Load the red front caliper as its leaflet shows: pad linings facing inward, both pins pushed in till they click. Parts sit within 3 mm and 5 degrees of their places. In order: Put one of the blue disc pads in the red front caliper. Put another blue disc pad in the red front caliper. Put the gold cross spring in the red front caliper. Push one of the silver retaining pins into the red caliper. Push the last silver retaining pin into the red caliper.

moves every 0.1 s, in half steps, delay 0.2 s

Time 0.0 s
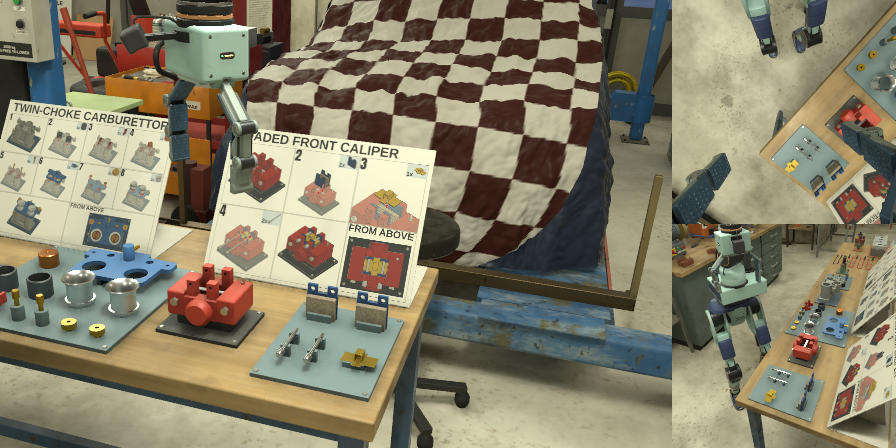C522 R465571463501600500438500579138e381487436

hold
B505500500
B518500500
B533500500
B542500500
B541500500
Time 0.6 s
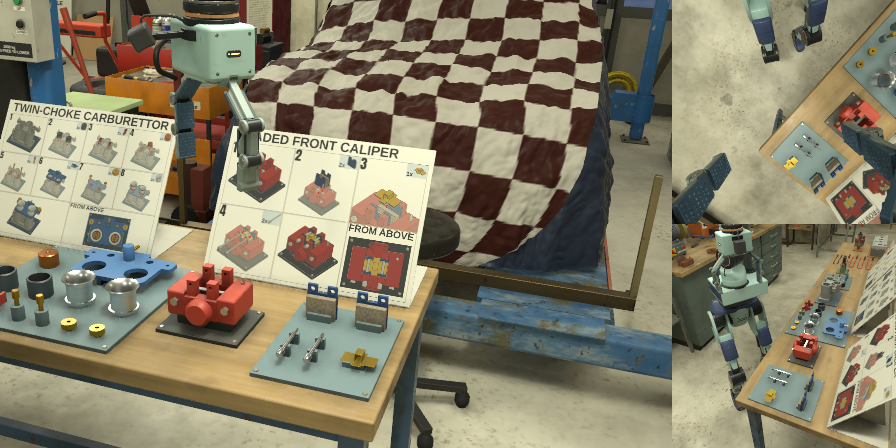C522 R468571466501600501438500579138e384487438

B530500500
hold
hold
hold
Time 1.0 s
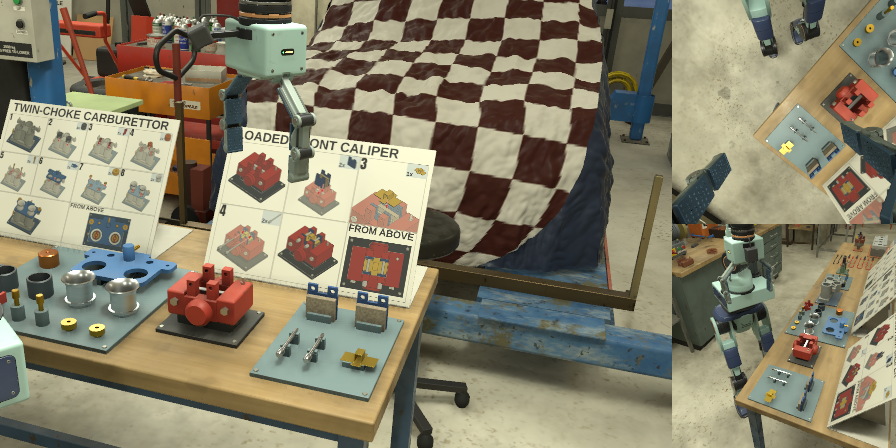C522 R481571476500600500438500578138e397487449

hold
hold
hold
hold
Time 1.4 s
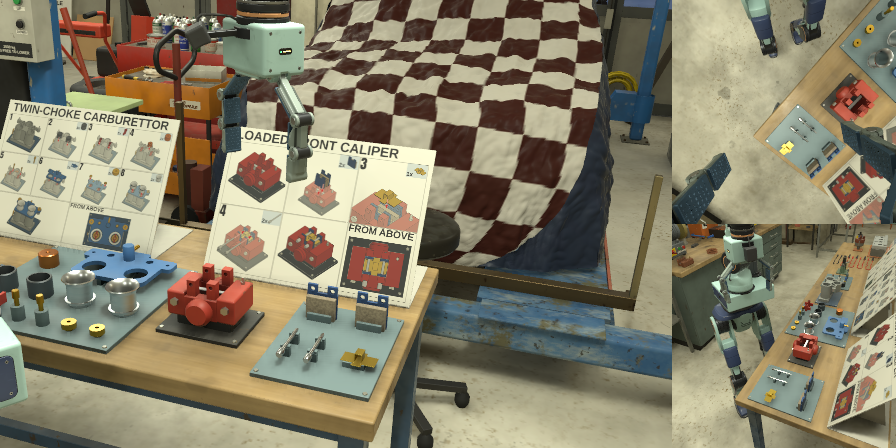C522 R480571476501600500438500579138e397487449

R504508509500498500460
R510518523500496500460
R519532546500492500460
R526546563500488500460
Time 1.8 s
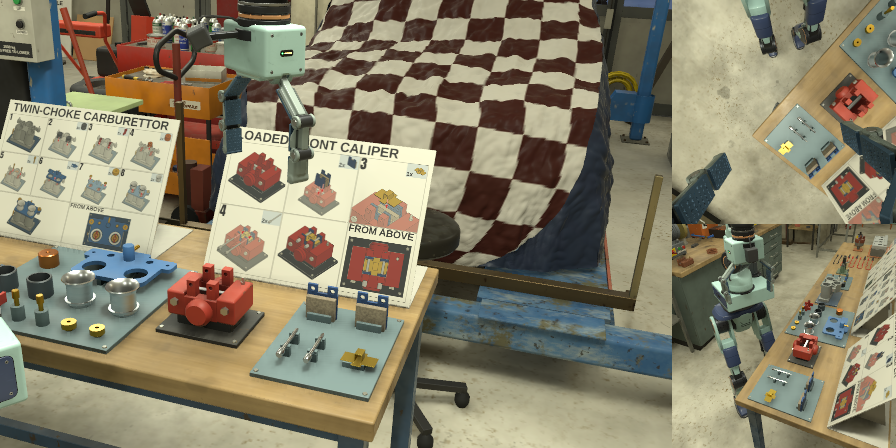C522 R480572476501600501438500578137e397487450

R530556577500482500460
R533558583500480500470
R533560583501478498500
R533562583501476498500
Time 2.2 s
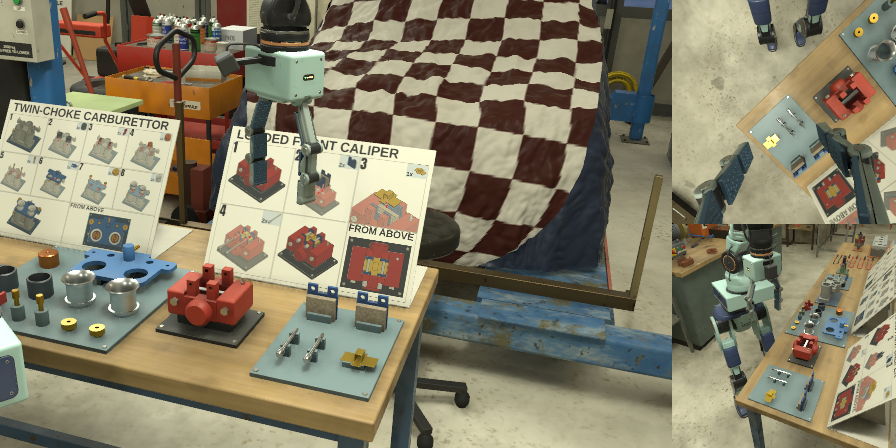C522 R487583491500600500429500570082e404491463

R533560583501474498500
R536562582501474498500
R533568580501474498500
R530570572501476498500
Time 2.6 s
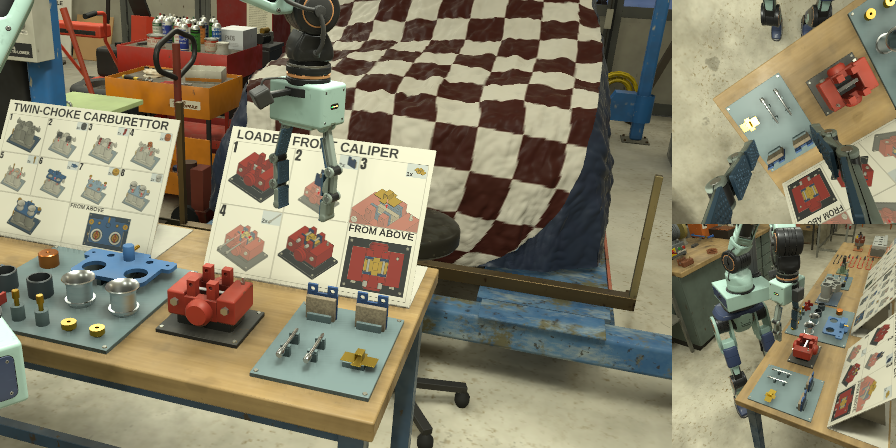C522 R493595507499600499419500558073e414500478

R524566558503480499500e530548543
R518560543503484499500e524540533
R514556534502486496500
R511554526501488498500
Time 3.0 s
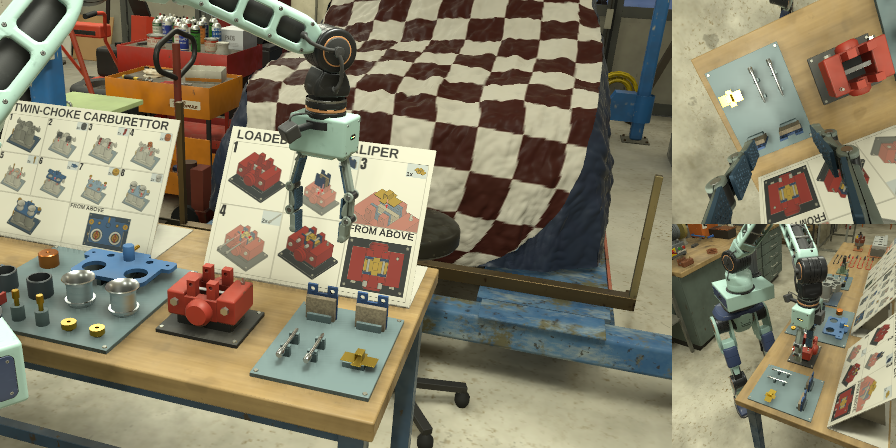C522 R500612524499600499409499542074e423512490

R509556521501490498500
R509556518501490498500
R506546514
R503532508503496499500
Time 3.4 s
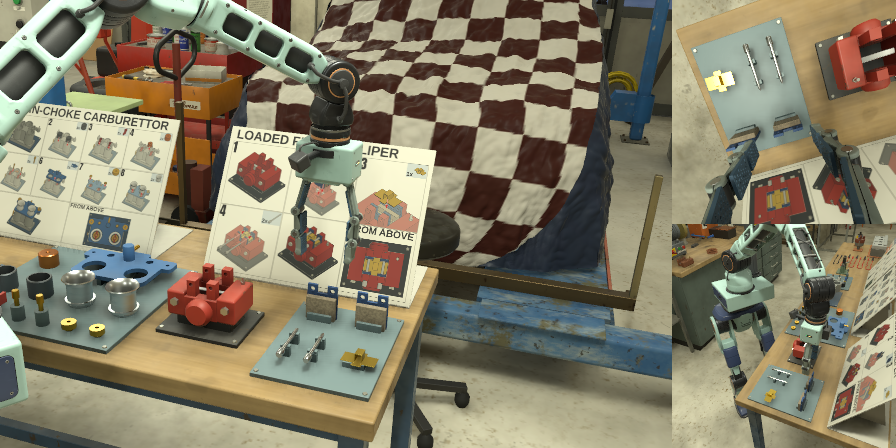C522 R502625529500600499406500533073e428519495

R501516503
R501504498500500500500
R500500500
hold
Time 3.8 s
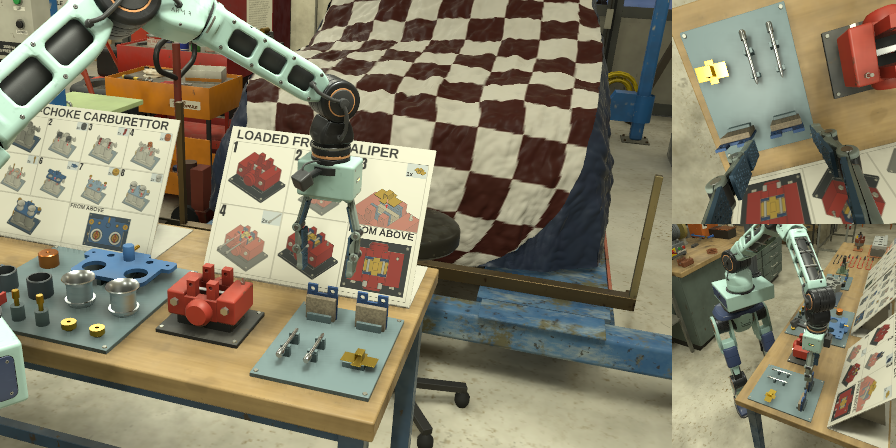C522 R503631531500600500405500531074e430523496

hold
R498508499
R496518498
R496530500
R494536499
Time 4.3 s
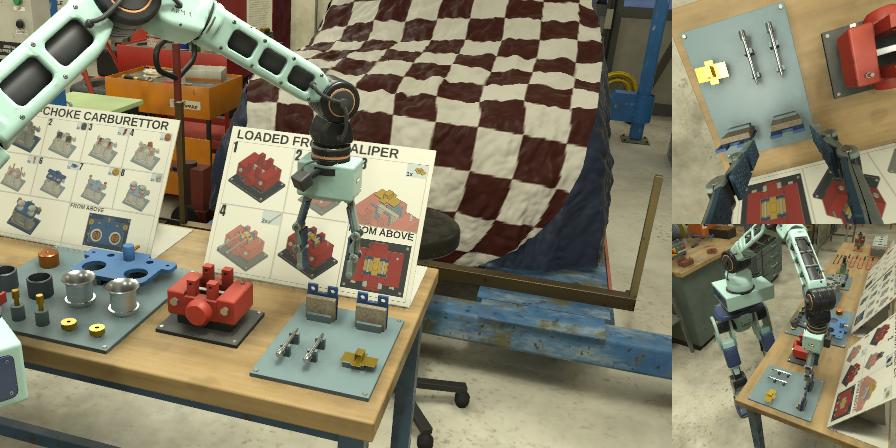C522 R503631531500600500405500531073e430523496

R494536499
R496530498
R500524500
R500518500
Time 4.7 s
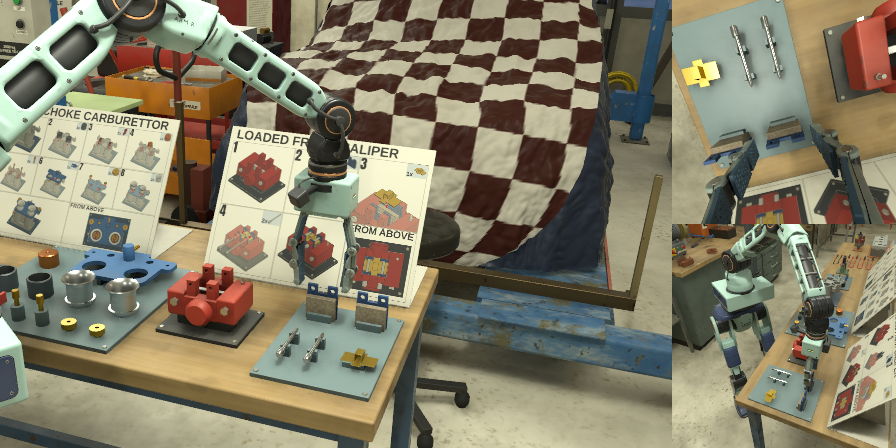C522 R502638531500600500405500531073e431525498

R500510500
hold
hold
R500500500500500500472
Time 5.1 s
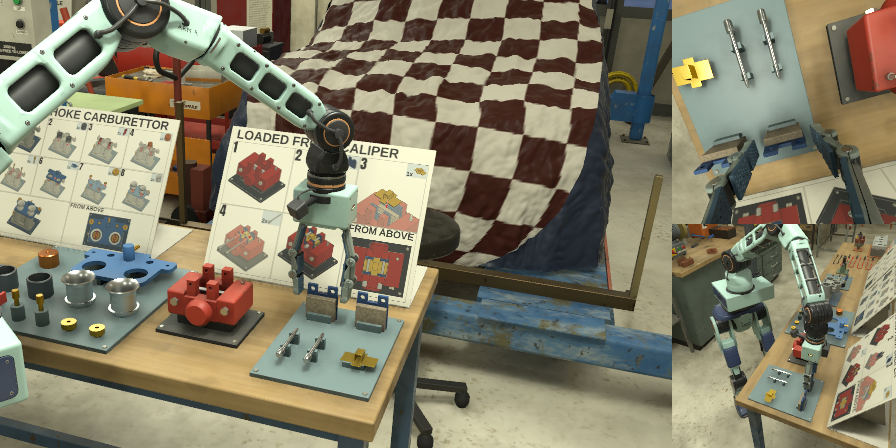C522 R501642530500600500405500531074e432527498

hold
hold
hold
hold
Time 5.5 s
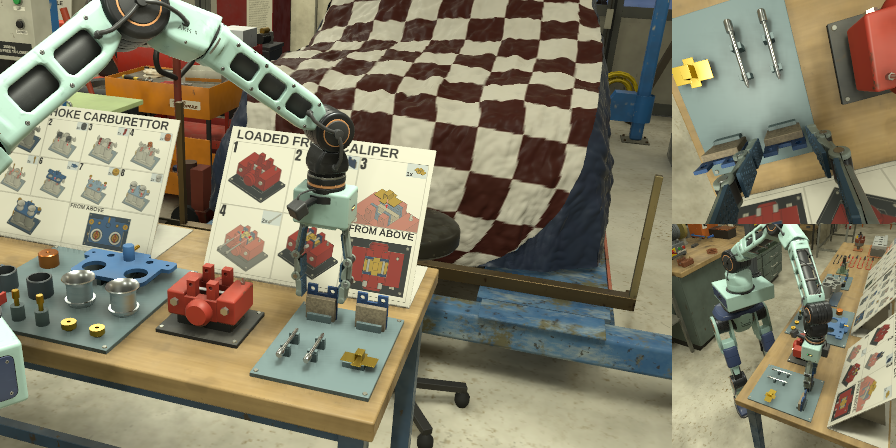C522 R501643530500600500405500531056e432527498

hold
hold
hold
R500486500e492496503
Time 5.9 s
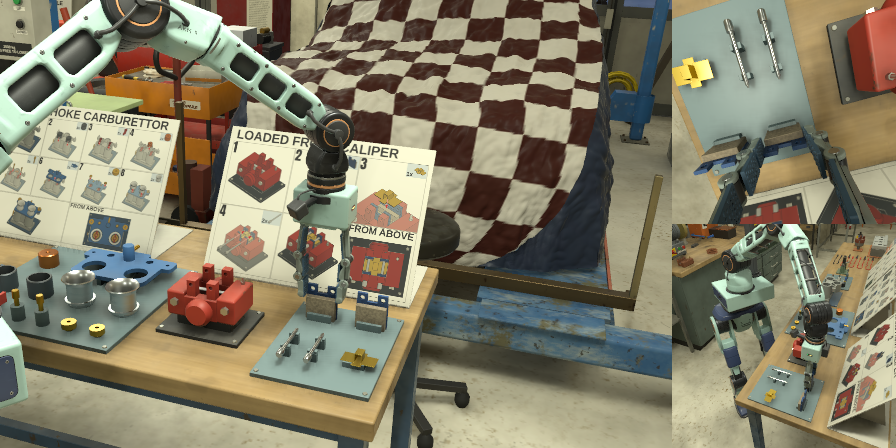C522 R501643530500600500405500531055e432527498

R500470500
R500452500
R496438500
R489418499
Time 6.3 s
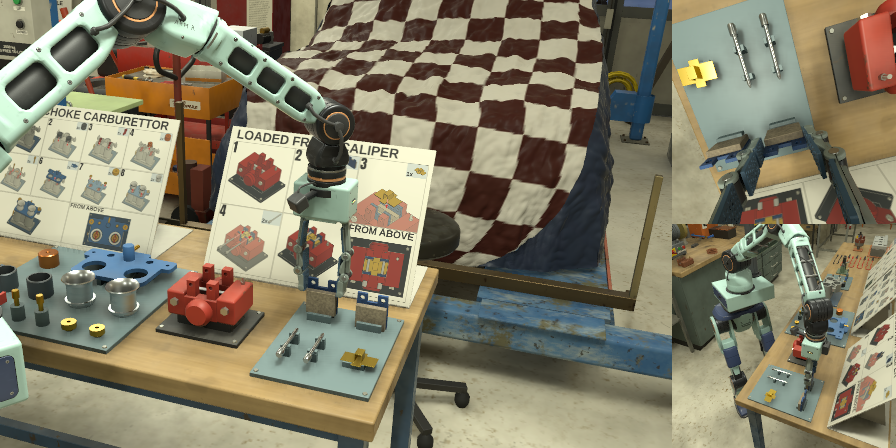C522 R501639530500600500405500531055e431526498

R476408499
R450418496
R423436496
R403464495e428446478
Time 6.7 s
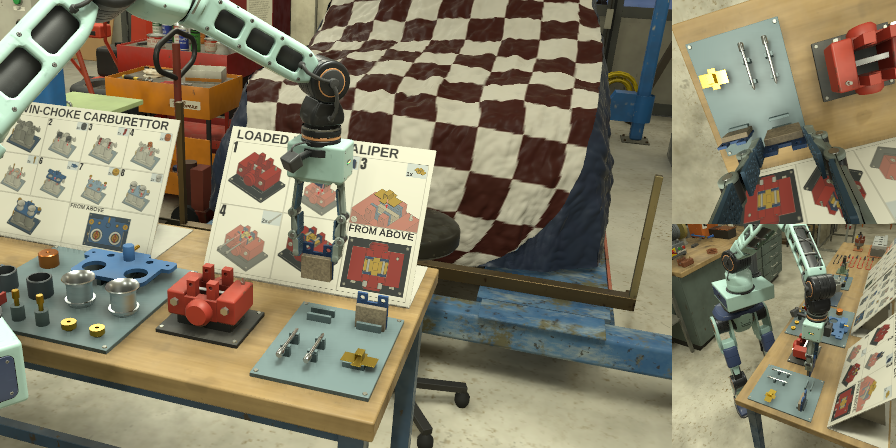C522 R499623530500600500405500531055e426517494

R392486495
R389498496
R393500494
R410506496
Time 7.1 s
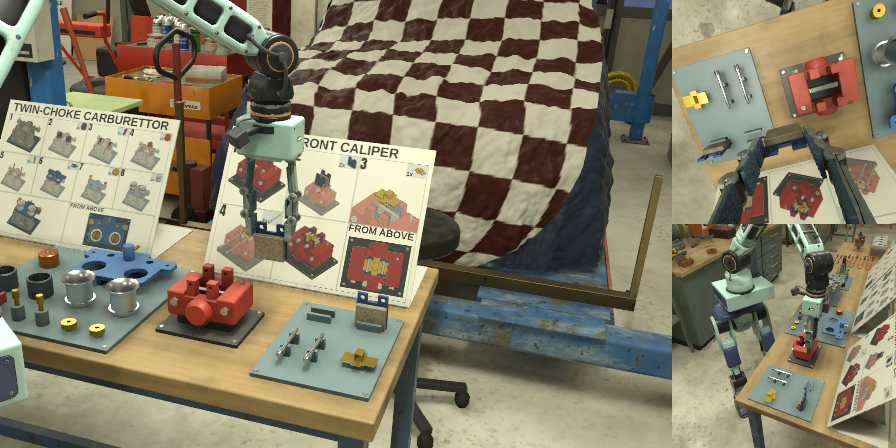C522 R476614530501600500405501531055e410505488

R429512497
R451518499
R471518499
R487510500
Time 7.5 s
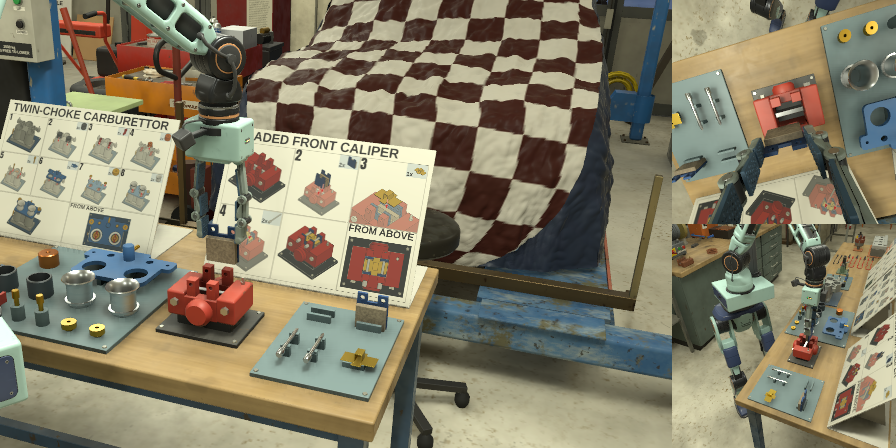C522 R459615529501600500405501531055e400498482

hold
hold
hold
R502506501
R502512501497500501500
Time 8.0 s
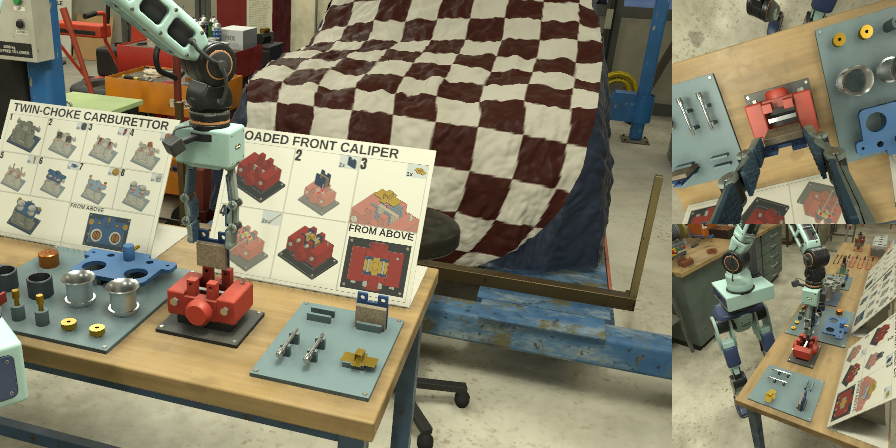C522 R455618529500600500405500531055e399498482

R501518503
R501520503
R499524502
R499526502
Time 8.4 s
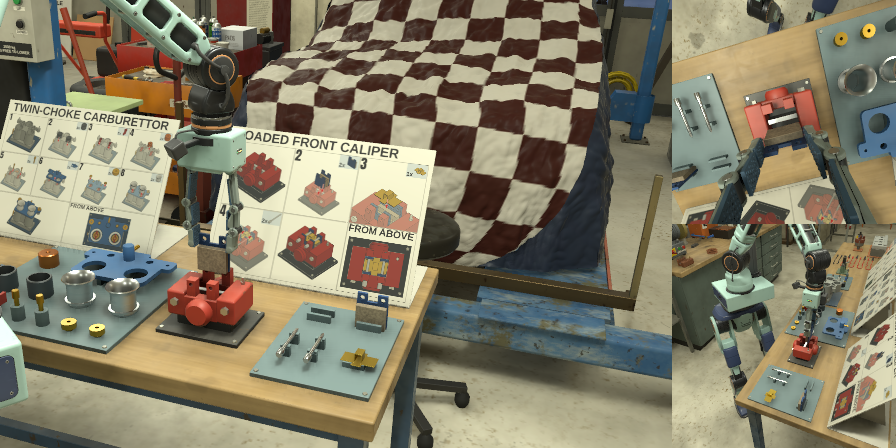C522 R455620529500600499405500531055e399499484

R501528503
R502528501e501512519
R500530500
R500530500
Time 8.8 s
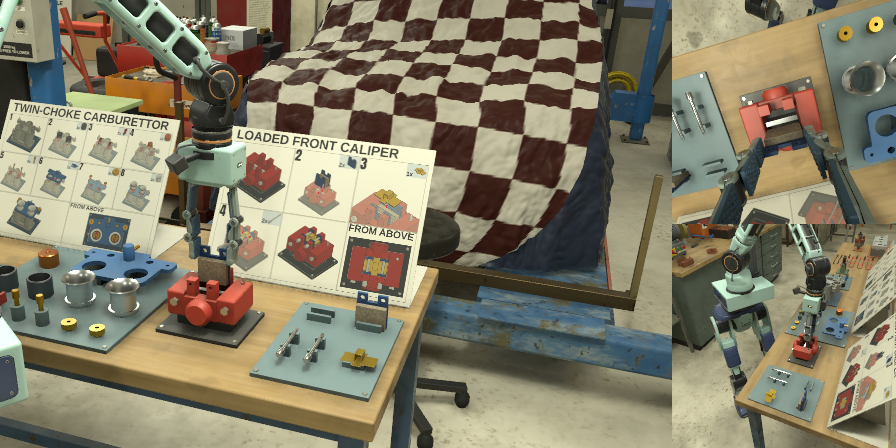C522 R455627529500600499405500531055e401501487

R500528500
R500522500
R500514500
R500510500
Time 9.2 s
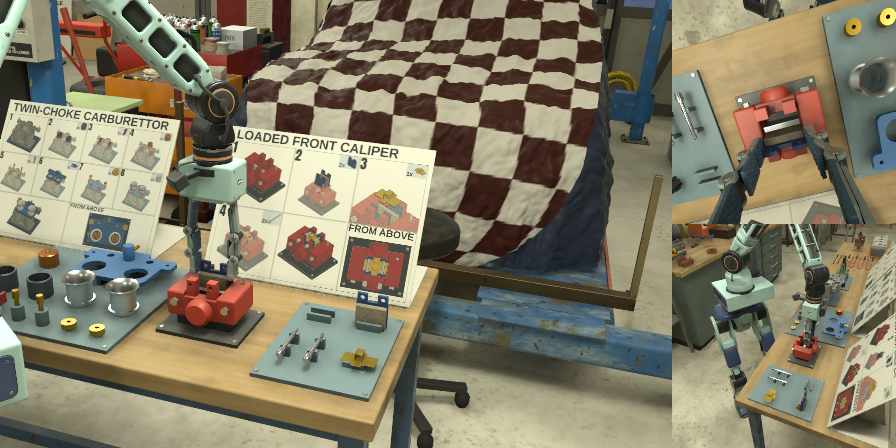C522 R455633529500600499405500531055e402504491

hold
hold
R500502500500500500510
R500502500500500500508
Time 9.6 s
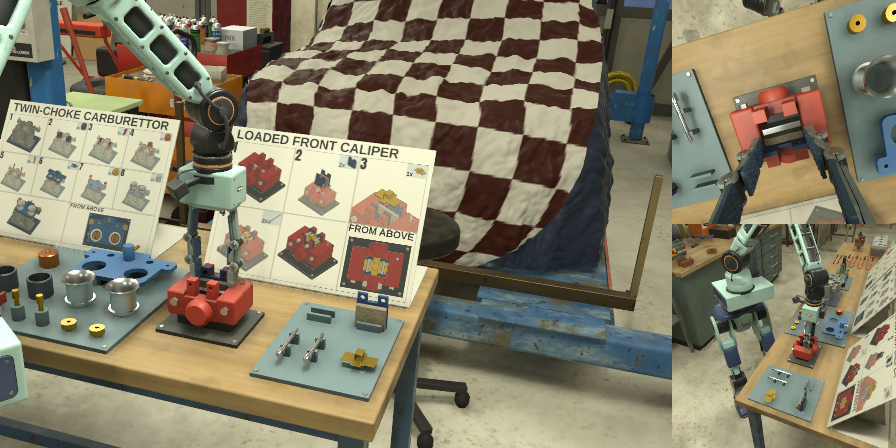C522 R455636529500600499405500531055e403505492

hold
hold
hold
hold
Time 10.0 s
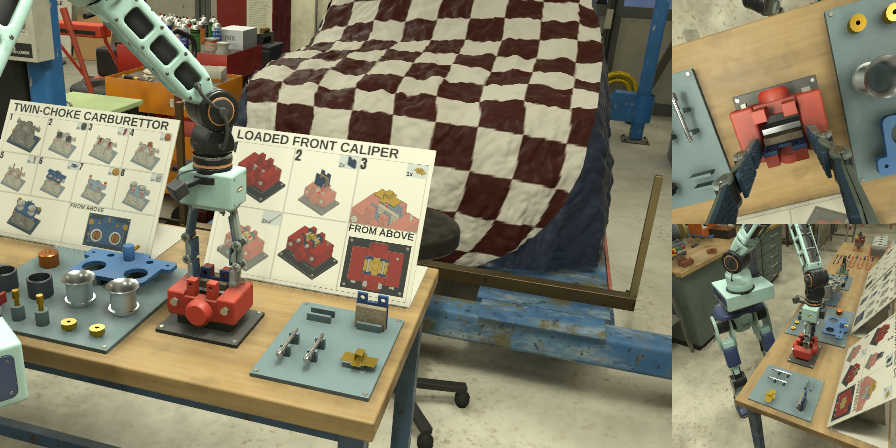C522 R455636529500600499405500531063e403505492

R500488500
R500472500
R504454500
R512442499
R533450497
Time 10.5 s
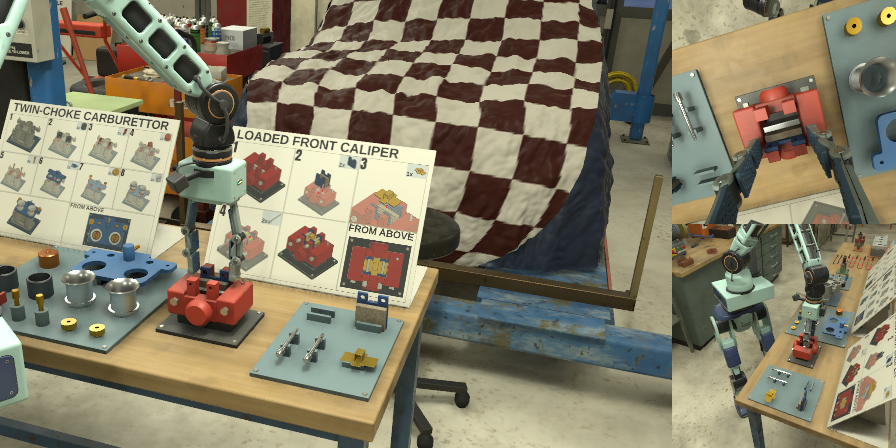C522 R455633529500600499405500531063e402504491

R559468495500500500511
R582486493
R599496493
R604500491e556536522
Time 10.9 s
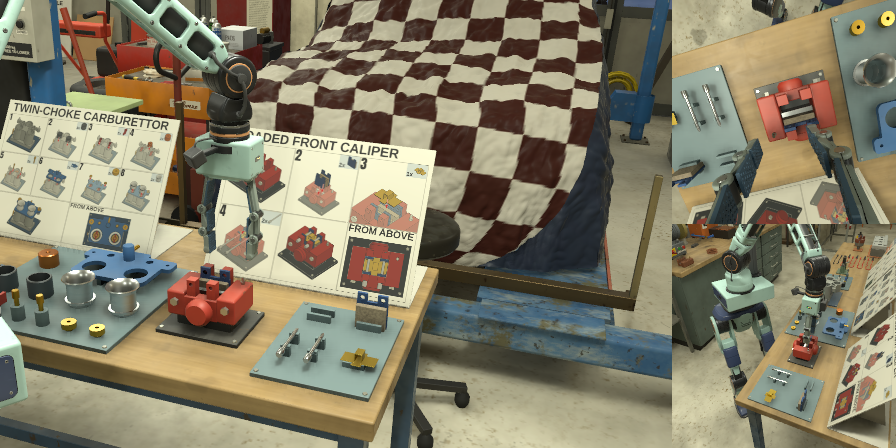C522 R465622529500600499405500531066e404502487

R606500492e558540519
R603500493e562542515
R603502493503500499500e565542509
R604504491e567548506
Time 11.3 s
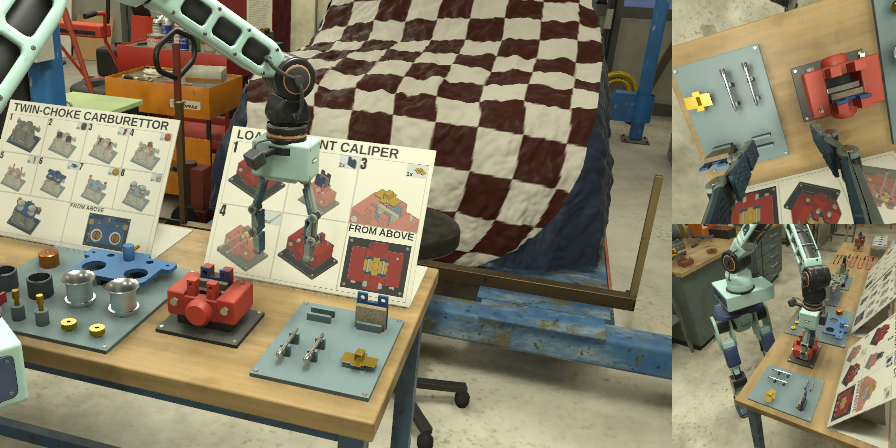C522 R488622527499600499405500531074e416510492

R599510491
R587516494
R571522494
R556530496
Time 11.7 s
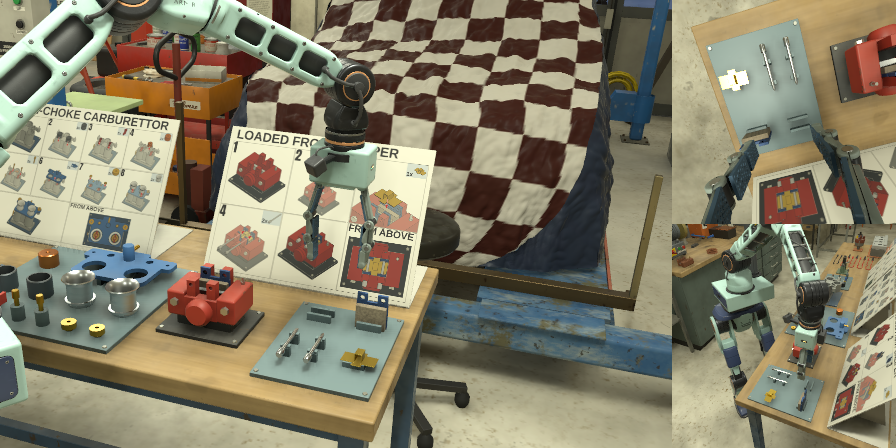C522 R507623525499600500405499531074e432521493

R544536498
R530534498
R518526500
R507514499
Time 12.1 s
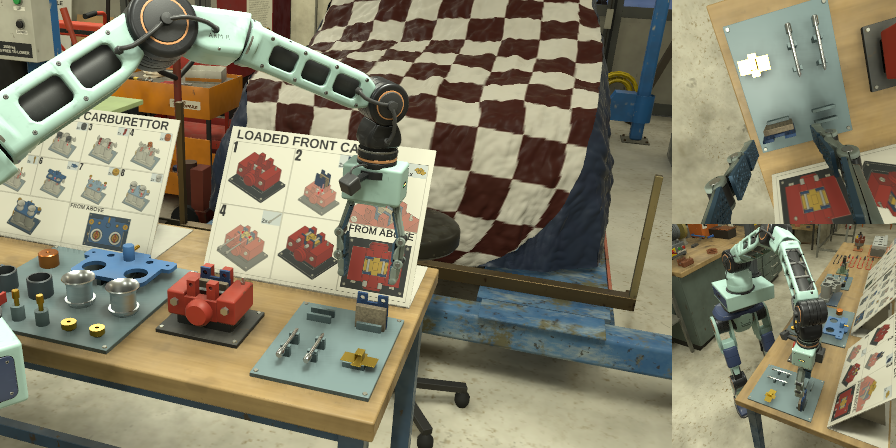C522 R521631524499600500405499531074e443532493

hold
hold
hold
R499510502
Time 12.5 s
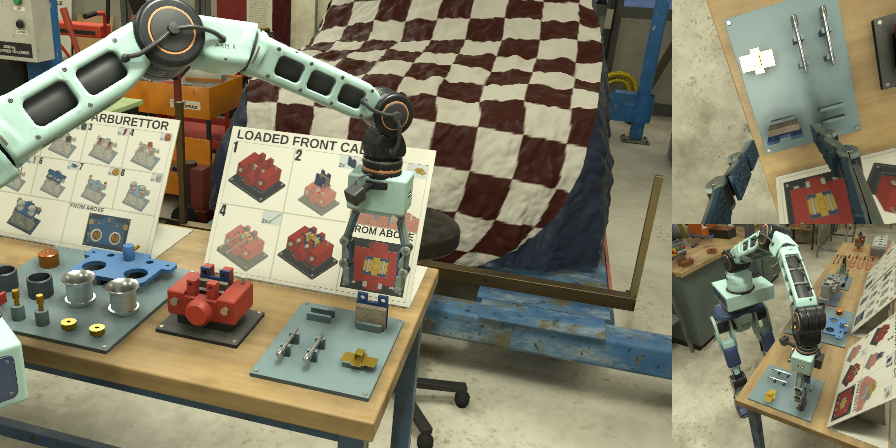C522 R523633523499600500405499531074e445535493

R501524503
R500532500
R500534500
R500530500
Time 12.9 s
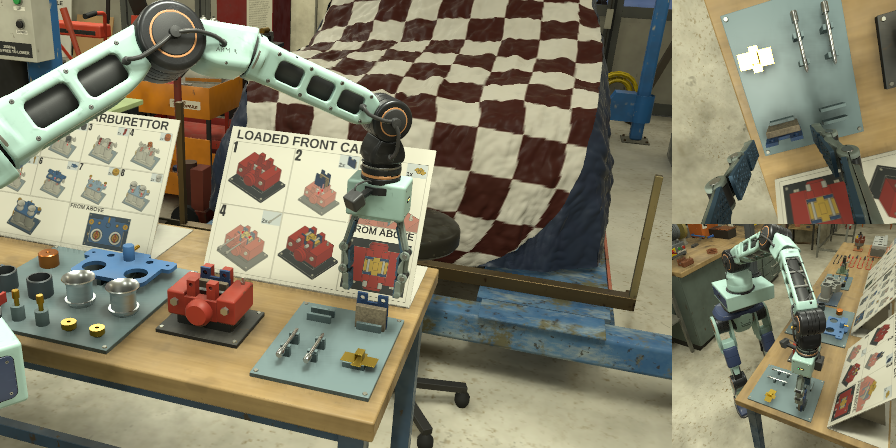C522 R523637524499600500405500531074e445536493

R500524500
R501514498
hold
hold
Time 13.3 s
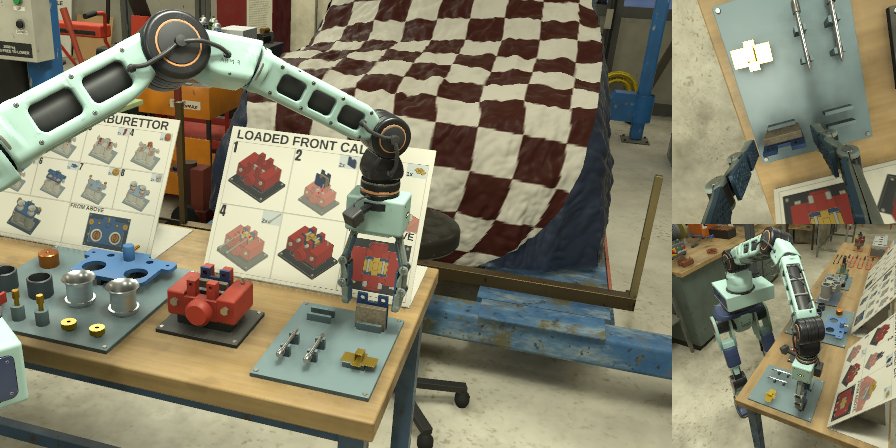C522 R523643524499600500405499531074e447539494

R500498500501500498472
hold
hold
hold
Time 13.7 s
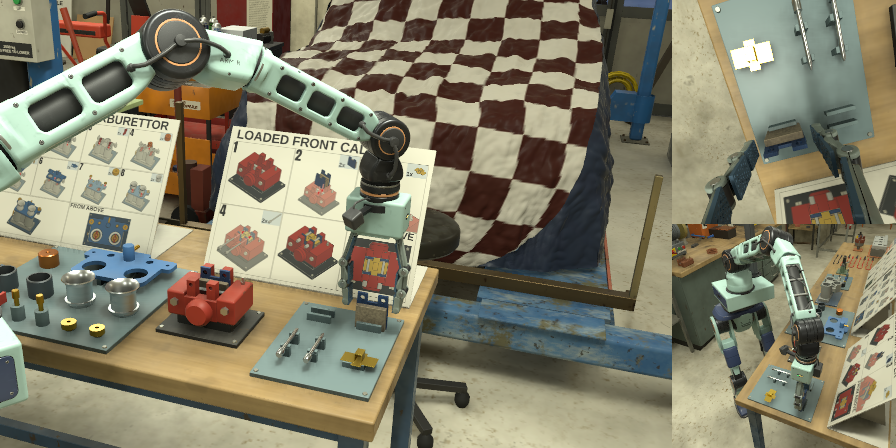C522 R523643523500600500405500531071e446539494

hold
hold
hold
hold
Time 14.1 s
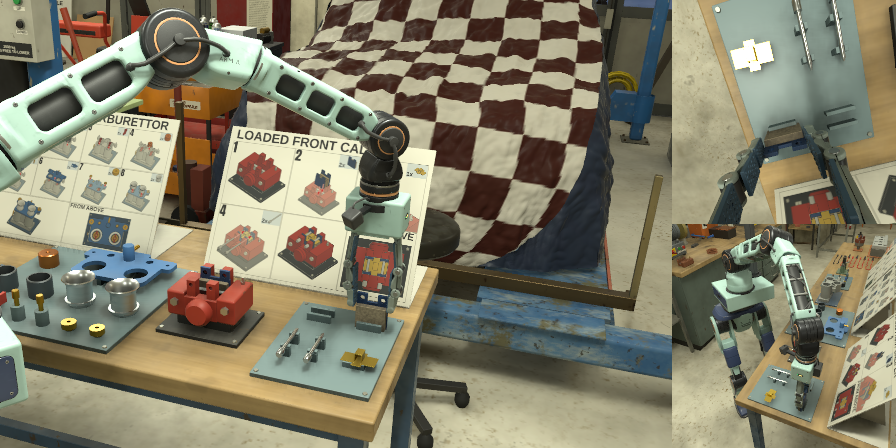C522 R523643523500600500405500531055e446539494

R500488500
R500474500
R500458500500508500500
R497444501500520500500
R493424501500544500500
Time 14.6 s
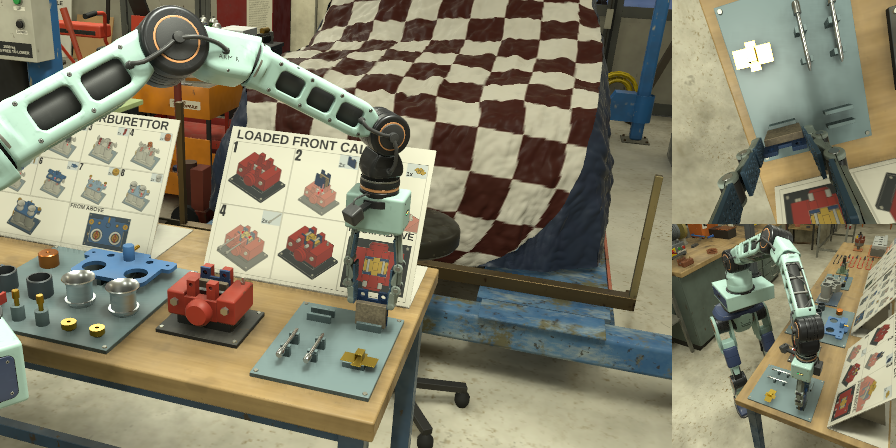C522 R523640523500600500405500531055e446537493

R487414500500568500500e469468507
R471420499500582500500
R452430502500590500500
R435452500499594502500
